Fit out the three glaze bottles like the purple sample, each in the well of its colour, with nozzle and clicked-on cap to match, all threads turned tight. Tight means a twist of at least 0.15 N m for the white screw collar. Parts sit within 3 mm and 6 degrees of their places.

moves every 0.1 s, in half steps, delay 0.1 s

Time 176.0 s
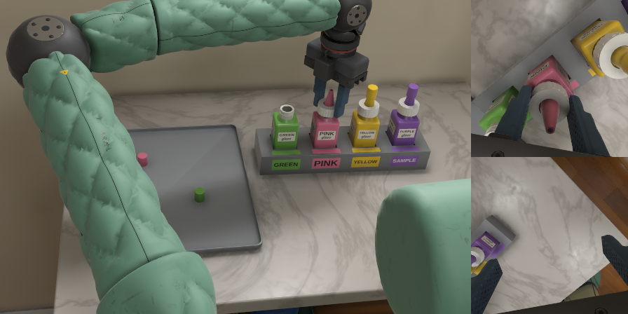C540 R637641489500600500590500456110e720610396 L552678496500600499562500421039e436622444

L498498498500616500500e507526511
L498498500500614500500
L498498500502614500500e505522509
L498498498502612498500
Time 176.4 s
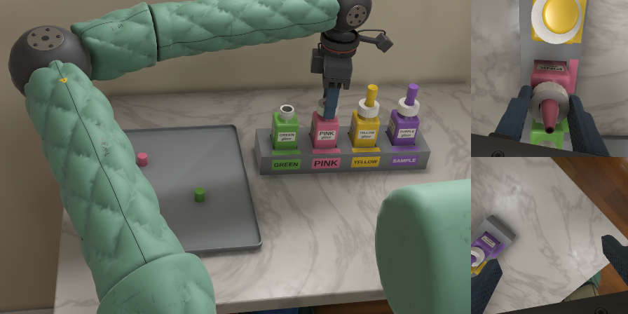C540 R637641489500600500590500456110e720610396 L552678495500600499482499402039e436627445

L498500498502614500500e507524509
L498500498500612500500
L498500500500612500500e507522509
L498500500500612498500
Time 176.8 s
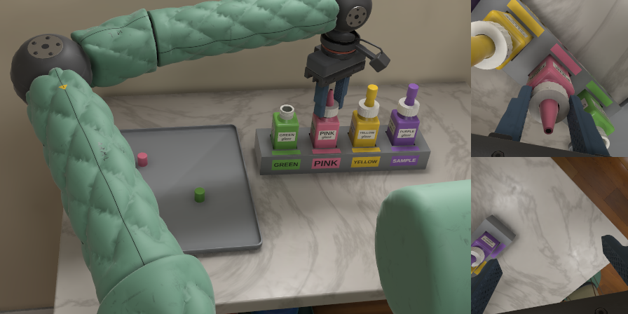C540 R637641488500600500590500456110e720611396 L552678495500600500415500447039e436631446

L498500500500616498500e503522507
L498500498502614500500
L498500498502606500500
L498500498500568500500e507516507
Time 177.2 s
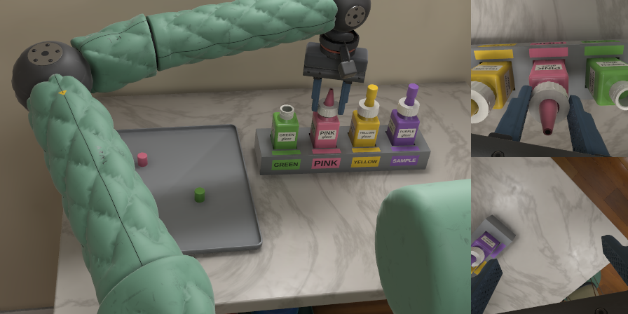C540 R637641488500600500590500456110e720610396 L551678495500600500404500527039e435634446

L498498500500524500500
hold
hold
L498498498500500500510
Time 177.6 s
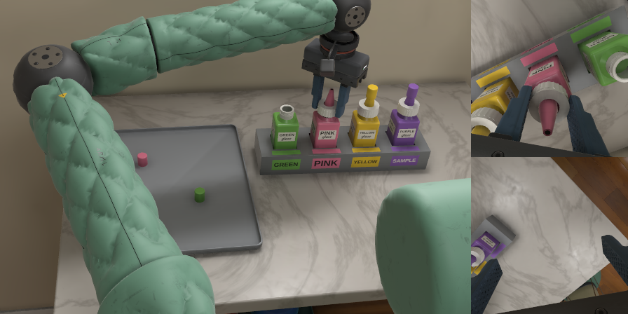C540 R637641489500600500590500456110e720610396 L551678495500600500416500555039e435635447

L498498498500500500509
hold
hold
L498496498502492500500
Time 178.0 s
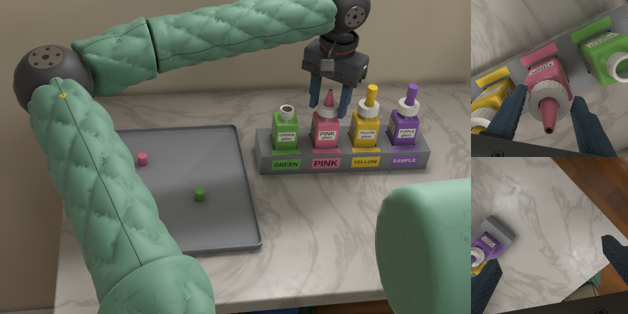C540 R637641489500600500590500456110e720610396 L551678496500600499416500555048e435635447

L498496498500454500500
L500496498500412500500e508494503
L500498498500390500500
L500496498500386500500e506488501
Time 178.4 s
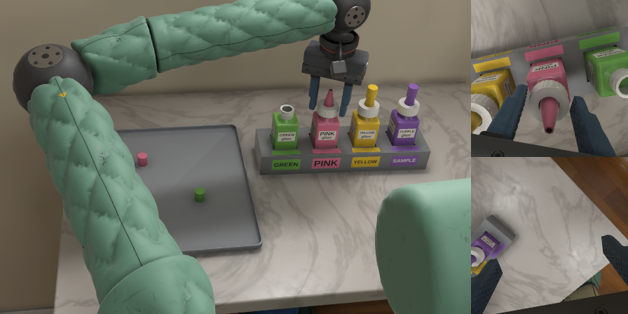C540 R637641489500600500590500456110e720610396 L551678495500600500403500525048e435634446

L498496498500386500500
L498496498500386500500e508486501
L498498498500386500500
L498496500500386500500
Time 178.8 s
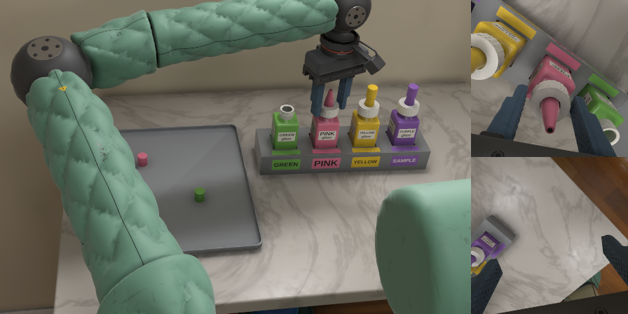C540 R637641489500600500590500456110e720610396 L552678495500600500417500445048e435630446

L500496500500388500500e512488504
L500498498500388500500
L498498498500388500500e510484501
L498498498500388500500
